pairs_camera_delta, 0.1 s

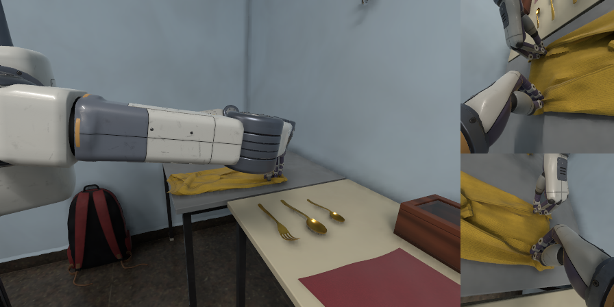R 138 84 851, 0 95 30, 2 -30 95, 0, tips 13 41 125, 23 48 125, 4 52 126, -13 47 122, -28 49 109. L 90 43 980, 11 90 42, -76 -19 62, 0, tips 14 -38 125, 21 -50 126, 4 -50 126, -12 -47 122, -27 -49 110. Camera 1142, 0 -95 -31

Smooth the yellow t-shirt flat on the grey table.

R: position x=+0 y=-5 z=-2 rotation rx=+0.1 ry=+0.0 rz=+0.0 thumb thumb_x=+6 thumb_y=+33 thumb_z=-16 index index_x=-5 index_y=-17 index_z=-8 middle middle_x=+1 middle_y=-11 middle_z=-6 ring ring_x=+0 ring_y=+0 ring_z=+0 little little_x=+0 little_y=+1 little_z=+0 | L: position x=+0 y=-5 z=-2 rotation rx=+0.0 ry=+0.0 rz=-0.1 thumb thumb_x=+5 thumb_y=-32 thumb_z=-16 index index_x=-2 index_y=+19 index_z=-9 middle middle_x=+1 middle_y=+9 middle_z=-5 ring ring_x=+0 ring_y=-1 ring_z=+0 little little_x=+0 little_y=+0 little_z=+0
